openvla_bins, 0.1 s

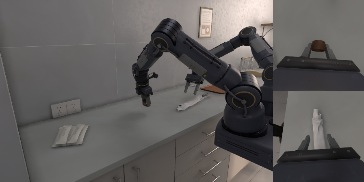R 362 6 1201, -36 92 -14, -70 -17 69, 59. L 57 67 1046, 16 83 53, 44 42 -79, 45. Base. Camera 430, -3 -96 -27

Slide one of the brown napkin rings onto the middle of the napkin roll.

122 131 122 130 127 126 138 148 129 128 133 124 108 81 128 128 128
